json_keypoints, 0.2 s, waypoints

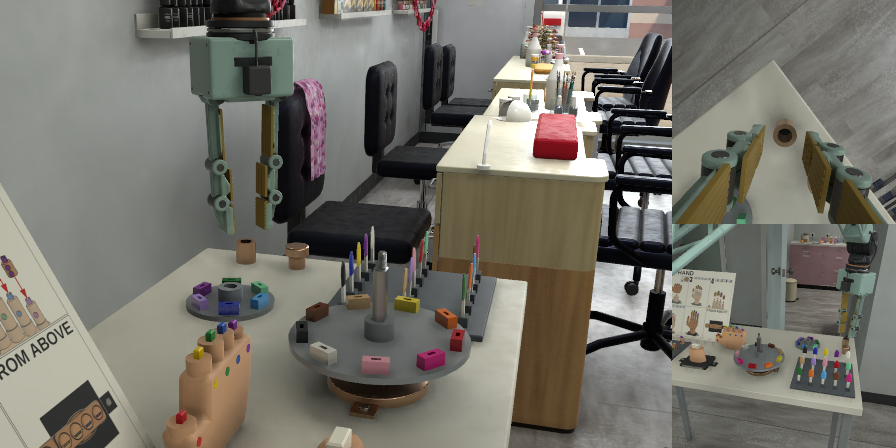R 922 -400 922, -2 2 -100, -70 -71 0, 43. Camera 515 586 1215, 26 -93 -28, -96 -27 2
{"arm": {"points": [923.8, -401.5, 1042.0, 944.2, -377.2, 922.0, 899.6, -422.1, 922.0]}}

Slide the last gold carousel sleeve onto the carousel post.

{"arm": {"points": [922.2, -400.3, 1037.7, 945.2, -378.0, 917.8, 900.6, -422.9, 917.6]}}
